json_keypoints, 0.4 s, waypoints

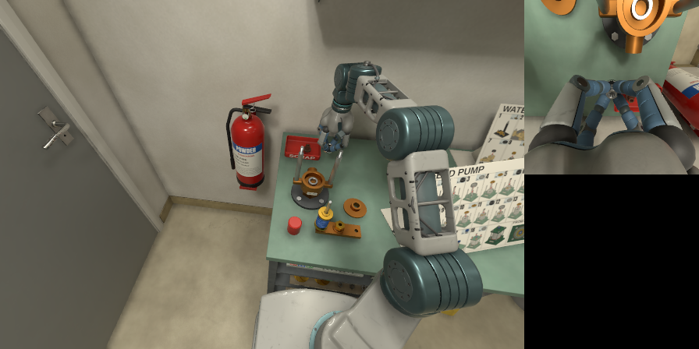R 665 13 962, 1 0 -100, 72 69 0, 14, tips 0 -16 156, 16 0 157, 0 17 156, -16 0 157. Base. Camera 16 173 1559, 62 8 -78, 13 -99 0
{"arm": {"points": [663.8, 13.3, 1081.6, 652.7, 1.3, 961.5, 677.0, 24.8, 961.7], "thumb": [0.0, -16.2, 156.3], "index": [16.2, 0.0, 157.4], "middle": [0.0, 16.7, 156.4], "ring": [-16.4, 0.0, 157.2]}, "base": [0.0, 0.0, 0.000]}

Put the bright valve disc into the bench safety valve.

{"arm": {"points": [585.1, 58.4, 1160.6, 578.3, 51.5, 1040.5, 592.7, 65.4, 1040.6], "thumb": [0.0, -5.7, 150.5], "index": [-2.6, 0.0, 146.9], "middle": [0.0, 0.8, 147.4], "ring": [2.4, 0.0, 146.7]}}
